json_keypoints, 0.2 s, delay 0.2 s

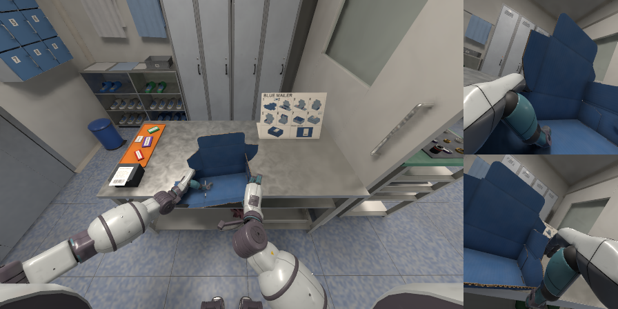R 468 -92 904, 57 -12 -81, 77 -25 58, 101, tips 22 -3 153, 22 119 154, 5 119 154. L 595 116 835, 28 -86 -44, -91 -8 -41, 60, tips 24 -20 149, 30 -101 154, 6 -101 155. Base. Head 0 48. Camera 122 -3 1533, 67 0 -74, 0 -100 0
{"right": {"points": [399.5, -77.1, 1001.2, 420.9, -76.6, 868.4, 514.7, -107.4, 938.7], "thumb": [21.6, -2.6, 153.5], "index": [21.9, 119.2, 153.7], "middle": [5.3, 118.7, 154.3]}, "left": {"points": [561.1, 219.1, 887.5, 558.2, 113.1, 818.5, 630.9, 119.8, 851.6], "thumb": [23.6, -20.5, 149.1], "index": [29.7, -101.2, 154.3], "middle": [5.9, -101.0, 154.7]}, "base": [0.0, 0.0, 0.000], "head": [-0.001, 0.835]}

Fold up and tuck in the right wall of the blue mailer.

{"right": {"points": [434.5, -58.9, 1003.2, 444.5, -60.1, 869.4, 545.9, -78.9, 931.1], "thumb": [21.7, -1.9, 153.7], "index": [37.0, 117.1, 154.6], "middle": [5.8, 119.1, 154.4]}, "left": {"points": [556.9, 214.0, 864.0, 546.4, 105.8, 794.8, 631.9, 113.8, 833.3], "thumb": [6.3, -5.2, 148.1], "index": [29.8, -100.3, 153.9], "middle": [5.8, -99.3, 154.8]}, "base": [-0.2, 0.1, 0.000], "head": [0.001, 0.835]}
